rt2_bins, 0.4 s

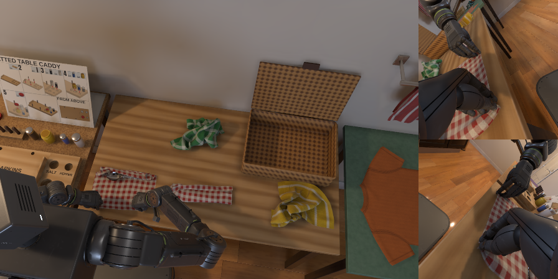R 296 -110 13, -1 0 -100, -1 100 0, 0, tips 12 34 105, 18 42 105, 4 41 106, -11 38 102, -23 40 92. L 274 78 13, 0 0 -100, -24 97 0, 0, tips 12 -35 106, 19 -43 106, 2 -40 106, -10 -38 102, -23 -40 91. Base. Camera -51 -435 1420, 45 6 -89, 15 -99 1

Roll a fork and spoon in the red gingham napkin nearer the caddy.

0 131 128 142 128 126 128 255 128 128 128 128 128 128 128 128 128 128 128 128 128 128 128 131 129 142 128 126 128 255 128 128 128 128 128 128 128 128 128 128 128 128 128 128 128 128 128 128
